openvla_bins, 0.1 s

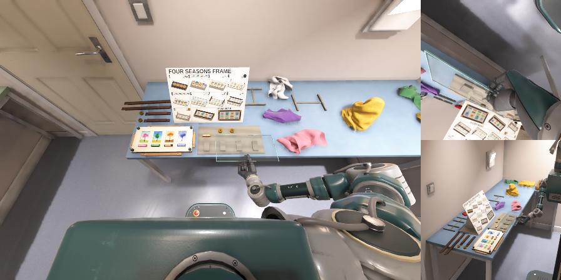R 197 87 732, 0 -90 44, -9 44 89, 0, tips 15 46 122, 23 57 124, 5 58 124, -10 43 56, -22 42 51. Base. Head 0 62. Camera 1494, 0 -47 -88

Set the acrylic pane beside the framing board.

128 129 130 128 128 128 0 128 128 128 128 128 128 128 128 128 128 128 128 128 128 128 128 128 128 128 128
